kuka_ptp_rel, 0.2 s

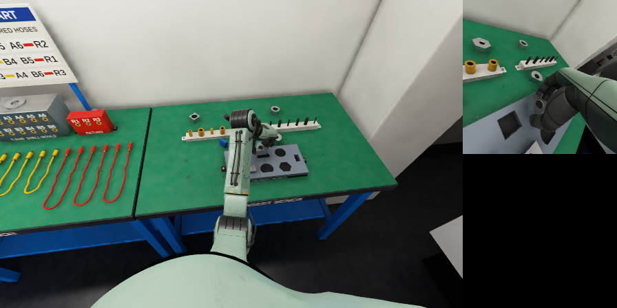R joints 30 29 91 -25 -92 38, 602 -388 83, 0 1 -100, 25 -97 -1, 44, tips 19 25 148, 31 88 150, 8 88 150, -14 52 67. Torso joints 617. Base. Camera 100 -32 772, 58 -26 -77, -41 -91 0

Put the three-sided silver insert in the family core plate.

PTP_REL {A1 1.17, A2 -0.05, A3 -0.60, A4 0.17, A5 1.09, A6 0.20}
GRIP(29.9)
